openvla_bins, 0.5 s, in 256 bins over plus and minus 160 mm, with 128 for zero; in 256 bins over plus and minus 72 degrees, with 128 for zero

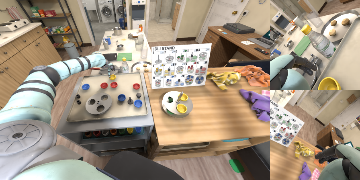R 477 -70 110, 2 67 75, 37 -70 61, 81, tips 13 -10 103, 18 89 104, 3 89 105. L -186 -137 796, 3 67 74, -20 73 -66, 72, tips 12 3 104, 20 -82 105, 5 -81 105. Base. Head 22 45. Camera 576, -2 -67 -75

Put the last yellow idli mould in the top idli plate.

128 128 128 128 128 128 255 128 128 128 128 128 128 128 128 128 121 126 137 128 126 125 228 128 128 128 128 128 128 128 128 128 128 128 128 128 128
